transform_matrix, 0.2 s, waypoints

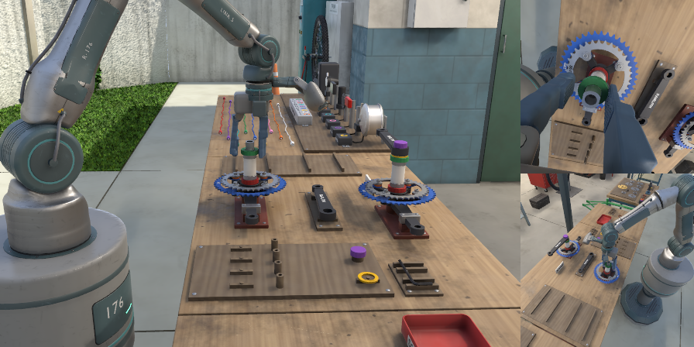R 341 419 136, 0 0 -100, 95 30 0, 52. Base. Camera 680 -838 513, -24 92 -32, 97 26 0
matrix: -0.301 0.954 -0.003 0.341 0.954 0.301 -0.003 0.419 -0.002 -0.004 -1.000 0.136; gripper: 0.052
base: 0.000 0.000 0.000

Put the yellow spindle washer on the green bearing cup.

matrix: -0.301 0.954 -0.003 0.344 0.954 0.301 -0.001 0.420 0.000 -0.003 -1.000 0.142
